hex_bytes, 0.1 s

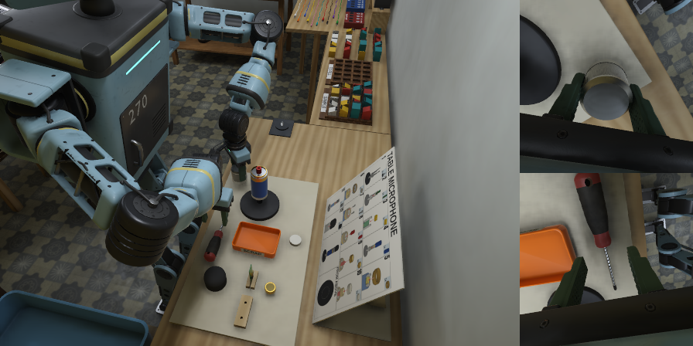R -143 799 606, 0 100 -1, -98 0 22, 50. L -86 832 832, 1 100 -1, -45 1 89, 52. Base. Camera 889, -1 71 70, 100 2 0

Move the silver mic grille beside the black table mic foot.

8008008008008008008BE80580281F80080080096D800800800
